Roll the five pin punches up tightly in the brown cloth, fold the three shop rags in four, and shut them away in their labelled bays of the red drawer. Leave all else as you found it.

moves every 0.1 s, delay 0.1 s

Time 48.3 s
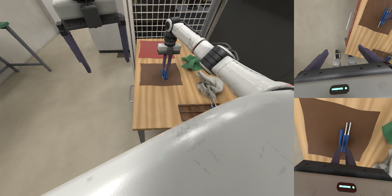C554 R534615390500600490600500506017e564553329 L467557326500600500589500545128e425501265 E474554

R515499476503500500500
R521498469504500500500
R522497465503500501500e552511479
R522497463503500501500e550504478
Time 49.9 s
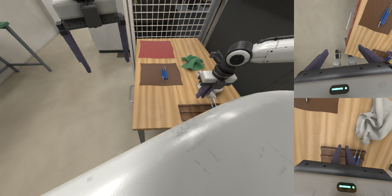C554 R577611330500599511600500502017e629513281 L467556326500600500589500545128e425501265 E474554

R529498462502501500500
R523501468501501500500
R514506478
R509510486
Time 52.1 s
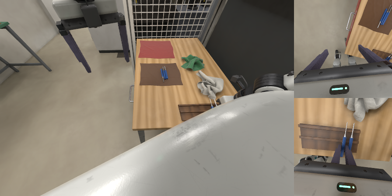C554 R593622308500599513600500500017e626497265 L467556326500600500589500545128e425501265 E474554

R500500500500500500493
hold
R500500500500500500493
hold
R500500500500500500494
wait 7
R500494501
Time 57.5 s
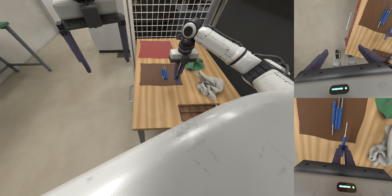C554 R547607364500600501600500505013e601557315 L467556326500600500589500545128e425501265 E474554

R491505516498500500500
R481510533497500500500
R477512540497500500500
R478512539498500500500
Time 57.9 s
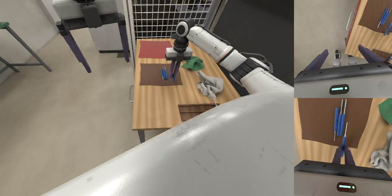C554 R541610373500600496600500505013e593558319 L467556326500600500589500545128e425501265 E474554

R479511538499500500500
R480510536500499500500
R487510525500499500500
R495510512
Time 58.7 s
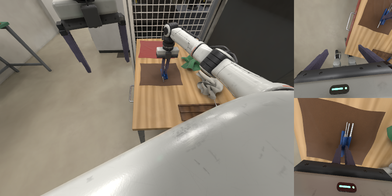C554 R532620391500600493600501506013e565555328 L467556326500600500589500545128e425501265 E474554

R500500500
hold
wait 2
R500501500
hold
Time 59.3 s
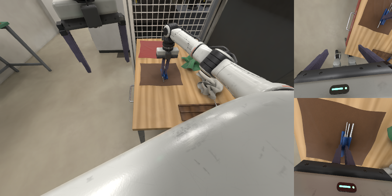C554 R532621391500600493600501506013e565556328 L467556326500600500589500545128e425501265 E474554

hold
hold
R500500500500500500510
R500500500500500500505
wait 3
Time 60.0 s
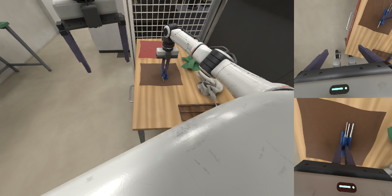C554 R532621391500600493600501506014e565556328 L467556326500600500589500545128e425501265 E474554

hold
hold
hold
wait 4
R500497500
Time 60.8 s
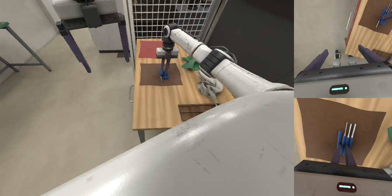C554 R532621391500600493600501506018e565556328 L467556326500600500589500545128e425501265 E474554

R500491499
R500486499
R500485498
R500487498
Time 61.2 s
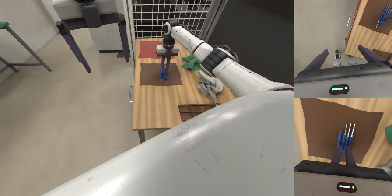C554 R532617390500600493600501506018e566555328 L467556326500600500589500545128e425501265 E474554

R500493499
R500498500
hold
hold
R511498487501500500503
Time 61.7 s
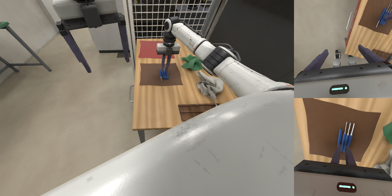C554 R532614390500600493600501506018e566554328 L467556326500600500589500545128e425501265 E474554

R522497472502500500504
R529497465502500500500e557510481
R529496464502500500506e554504478
R529496464502500500500
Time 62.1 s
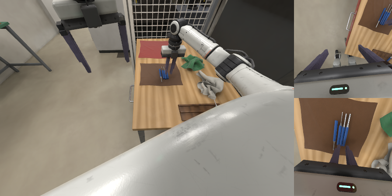C554 R540613381500600496600500506022e583558323 L467556326500600500589500545128e424501265 E474554

R529497463502500500500
R530498462501501501500
R532498461502501501500
R533498461503500500500
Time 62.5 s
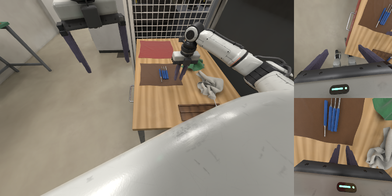C554 R553612365500600501600500506024e605557312 L467557326500600500589500545128e425501265 E474554

R532499461502500500500
R532499461502500501500
R532499460503500501500
R531498460503501500500e518429458
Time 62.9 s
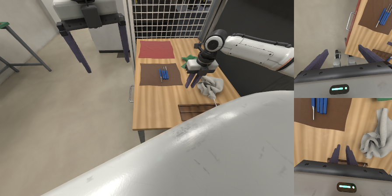C554 R567611348499600507600500506024e625539295 L467557326500600500589500545128e425501265 E474554

R531498461502501500500
R532498462502500501500
R532499461503500501500
R531498461503500500500
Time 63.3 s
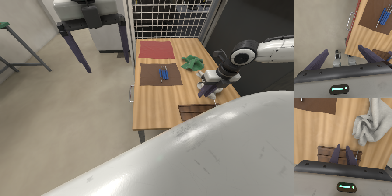C554 R582611331499599512600500505024e629510276 L467557326500600500589500545128e425502265 E474554

R531499462503500500500
R524503471
R514508481
R509511488
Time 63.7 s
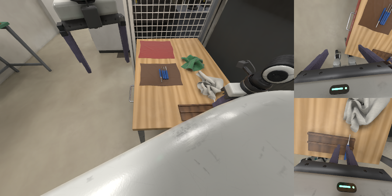C554 R594611316499599517600501505024e626494258 L467557326500600500589500545128e425502265 E474554

R508512489
R508511488
R507510488
R505507492
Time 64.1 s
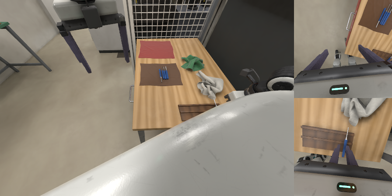C554 R598616310499599516600501505024e625494256 L467557326500600500589500545128e425502265 E474554

hold
hold
R501505501
R501510501
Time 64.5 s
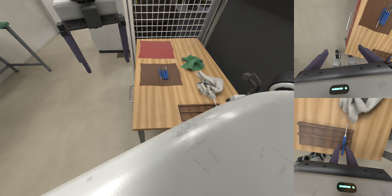C554 R599617308499599516600500505024e625493256 L467557326500600500589500545128e425501265 E474554

R501511501
R501510501
R501506501
hold
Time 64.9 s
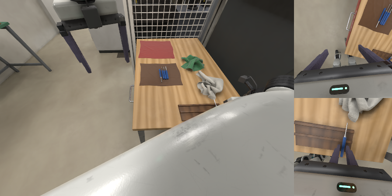C554 R600622309499599516600501505024e627497259 L467557326500600500589500545128e425501265 E474554

hold
R500499500501500500492
hold
hold
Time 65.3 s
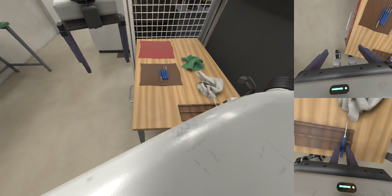C554 R600622309499599517600500505023e627497259 L467557326500600500589500545128e425502265 E474554

R500500501500500500493
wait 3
R500501500500500500494
hold
hold
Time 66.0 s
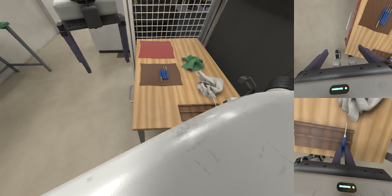C554 R600622309499599517600500505013e627497259 L467557326500600500589500545128e425502265 E474554

R501495501
R501489502e496494493
R501486502
R500485503
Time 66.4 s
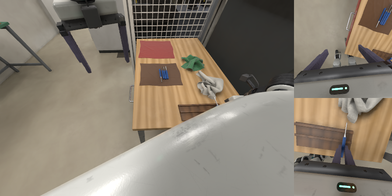C554 R600619310499599517600500505013e626495257 L467557326500600500589500545128e425501265 E474554

R496483508
R492480514
R490479517
R490480516
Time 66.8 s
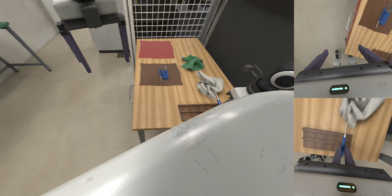C554 R598611314499599517600500505013e624492255 L467557326500600500589500545128e425501265 E474554

R494488510500500500500
R498496503
hold
R500500500
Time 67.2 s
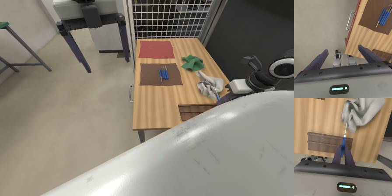C554 R596606317499599517600500505013e624492256 L467557326500600500589500545128e425501265 E474554

hold
R500500501
R499501504e504506502
R498503508e507511505
R498505511499499500500e508515510
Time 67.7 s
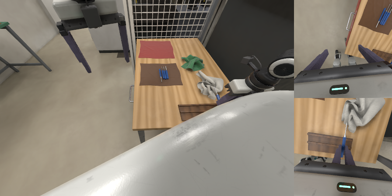C554 R596607318499599517600500505013e625493256 L467557326500600500589500545128e425501265 E474554

R497506515e509518514
R494506519499499500500e509522518
R492506523499498499500e510528521
R490507527e509531524
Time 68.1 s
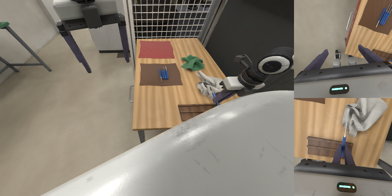C554 R594609325499599515600500506013e629501262 L467557326500600500589500545128e425501265 E474554

R487507530499499500500e506533528
R484506531e502536532
R480505532e499539533
R476504532499500499500
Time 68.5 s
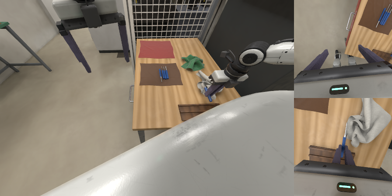C554 R588612337499599513600500508013e632516275 L467556326500600500589500545128e425501265 E474554

R473502531
R471500530499500500500
R469498528498501500500
R467497524498501500500
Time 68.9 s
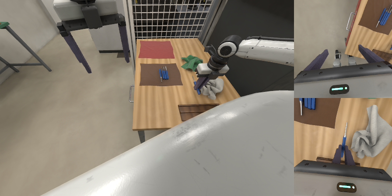C554 R576614351500599510600500508013e627533290 L467557326500600500589500545128e425502265 E474554

R466495520498501500500
R467493517498501500500
R469493514498501500500
R471493510497500500500
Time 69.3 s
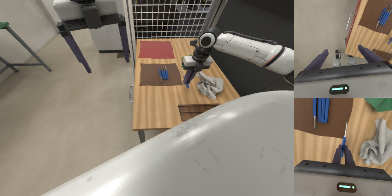C554 R562612360500600506600500506013e616546305 L467557326500600500589500545128e425501265 E474554

R475493507497500500500
R478494504498500500500
R483495502498500500500
R488496502e487508508
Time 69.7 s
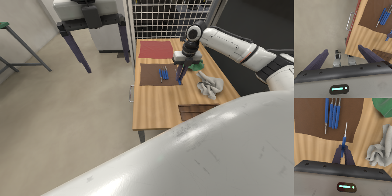C554 R550609363500600502600500506013e606551313 L467557326500600500589500545128e425501265 E474554

R493498501
hold
R500499500
hold
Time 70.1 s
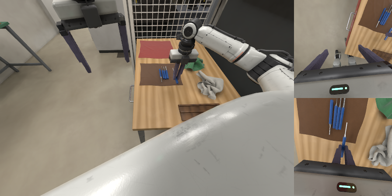C554 R547608364500600501600500506013e602553315 L467557326500600500589500545128e425501265 E474554

hold
R493505516499500500500
R486510533498501500500
R482512540
R483512540500500500500
